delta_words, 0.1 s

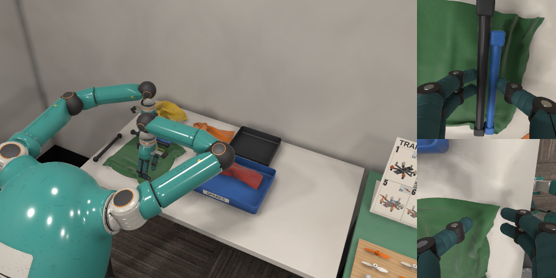R -174 1084 1105, 0 100 -1, -43 -1 -90, 36, tips 0 -27 145, 12 27 147, -12 26 147. L -201 1106 1347, 0 100 0, 44 0 90, 24, tips 0 22 146, 12 -19 147, -12 -20 147. Base. Camera 1163, 3 64 77, 100 -5 0

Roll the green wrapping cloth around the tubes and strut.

R right 0 close 1t500500500i500500500m500500500 L left 7 down 1 near 30 cw 1 close 15t500491497i500507498m500507498 B500500500
